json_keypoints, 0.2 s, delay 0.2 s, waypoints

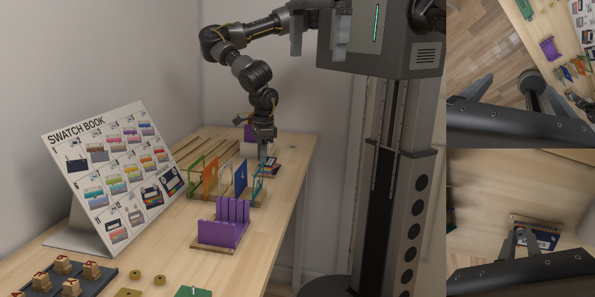R 349 -148 51, 0 0 -100, -31 -95 0, 21. L 551 350 439, 0 0 -100, 0 -100 0, 110. Base. Camera 1027 947 494, -42 -86 -30, -90 44 0
{"right": {"points": [349.7, -148.2, 170.7, 355.9, -128.6, 50.7, 343.1, -167.3, 50.7]}, "left": {"points": [551.1, 349.7, 559.5, 551.0, 284.6, 439.5, 551.1, 414.6, 439.4]}, "base": [0.0, 0.0, 0.000]}

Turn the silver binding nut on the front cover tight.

{"right": {"points": [350.2, -147.4, 170.5, 367.7, -142.8, 50.5, 332.0, -152.0, 50.6]}, "left": {"points": [550.9, 350.0, 559.5, 550.8, 284.9, 439.6, 550.8, 414.9, 439.5]}, "base": [0.1, 0.0, 0.001]}
